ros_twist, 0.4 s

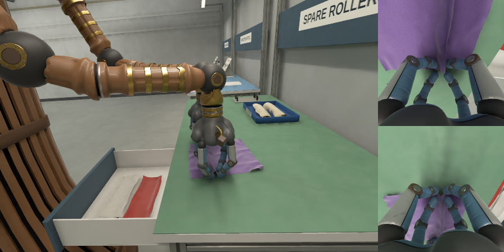R 682 -83 838, 1 -5 -100, -80 60 -4, 23, tips 0 -21 179, 20 0 179, 2 22 178, -22 -2 178. L 656 154 836, -1 6 -100, -60 -80 -4, 31, tips 0 27 175, 25 0 175, 0 -24 175, -24 0 175. Base. Camera 660 -610 1186, -9 93 -34, 100 7 -7

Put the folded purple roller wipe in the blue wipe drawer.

right_twist: {linear: {x: 0.000, y: 0.003, z: 0.003}, angular: {x: 0.00, y: 0.00, z: 0.00}}
right_gripper: {position: 0.014}
right_thumb: {thumb_x: 0.000, thumb_y: 0.008, thumb_z: 0.000}
right_index: {index_x: -0.007, index_y: 0.000, index_z: -0.001}
right_middle: {middle_x: 0.000, middle_y: -0.008, middle_z: 0.002}
right_ring: {ring_x: 0.009, ring_y: -0.001, ring_z: 0.002}
left_twist: {linear: {x: 0.000, y: -0.005, z: 0.001}, angular: {x: 0.00, y: 0.00, z: 0.00}}
left_gripper: {position: 0.028}
left_thumb: {thumb_x: 0.000, thumb_y: -0.005, thumb_z: 0.001}
left_index: {index_x: -0.003, index_y: 0.000, index_z: 0.000}
left_middle: {middle_x: 0.000, middle_y: 0.006, middle_z: 0.000}
left_ring: {ring_x: 0.005, ring_y: 0.000, ring_z: 0.000}
cmd_vel: {linear: {x: 0.000, y: 0.000}, angular: {z: 0.000}}
